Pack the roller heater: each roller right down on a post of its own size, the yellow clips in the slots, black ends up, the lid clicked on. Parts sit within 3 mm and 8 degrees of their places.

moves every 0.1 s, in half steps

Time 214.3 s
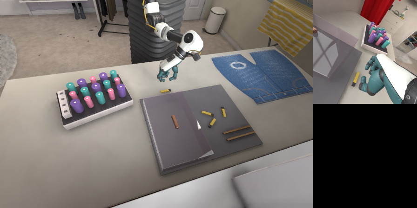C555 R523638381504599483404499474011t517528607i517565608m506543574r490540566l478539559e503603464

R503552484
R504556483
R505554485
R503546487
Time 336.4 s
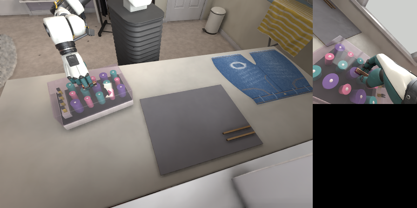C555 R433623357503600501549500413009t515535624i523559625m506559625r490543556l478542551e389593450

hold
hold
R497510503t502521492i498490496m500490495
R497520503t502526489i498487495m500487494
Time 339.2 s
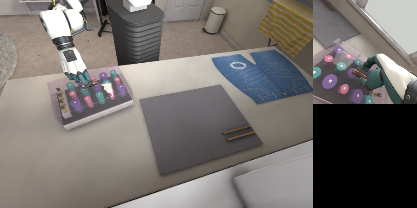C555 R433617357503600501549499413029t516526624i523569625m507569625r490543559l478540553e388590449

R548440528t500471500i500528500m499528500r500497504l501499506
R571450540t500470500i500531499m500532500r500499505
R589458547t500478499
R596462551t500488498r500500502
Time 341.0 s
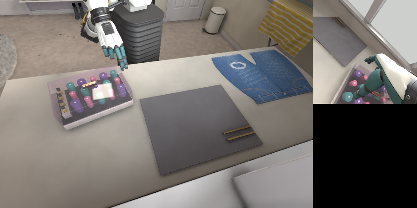C555 R467599374503600501549500413096t515488623i523606624m507606626r490540566l479539559e421608439

hold
hold
hold
hold
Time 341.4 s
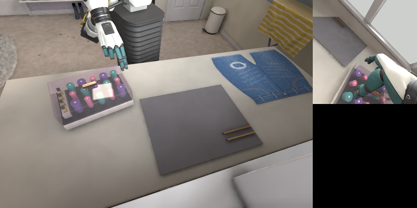C555 R467599374503600501549499413096t515488623i523606624m507606626r490540566l479539559e421608439

hold
hold
hold
hold
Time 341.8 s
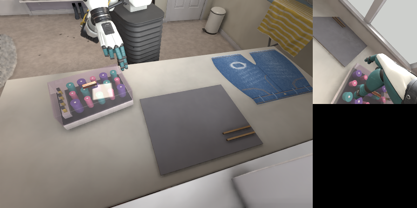C555 R467599374503600501549499413096t515488623i523606624m507606626r490540566l479539559e421608439

done
